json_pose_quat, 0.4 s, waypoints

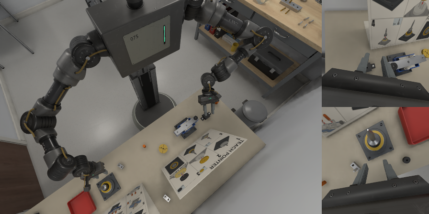R 442 -545 927, 22 -2 -98, -12 -99 -1, 44. L 473 183 974, 64 -21 -74, -32 -95 0, 35. Base. Camera 617 -207 1837, -36 17 -92, 52 86 -4
{"right": {"position": [0.442, -0.545, 0.927], "rotation": [0.002, 0.992, -0.058, 0.110], "gripper": 0.044}, "left": {"position": [0.473, 0.183, 0.974], "rotation": [0.059, 0.921, -0.149, 0.355], "gripper": 0.035}, "base": [0.000, 0.000, 0.000]}

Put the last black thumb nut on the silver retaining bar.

{"right": {"position": [0.404, -0.654, 0.879], "rotation": [0.000, 0.976, -0.217, 0.002]}, "left": {"position": [0.476, 0.186, 0.977], "rotation": [0.065, 0.909, -0.160, 0.378]}}
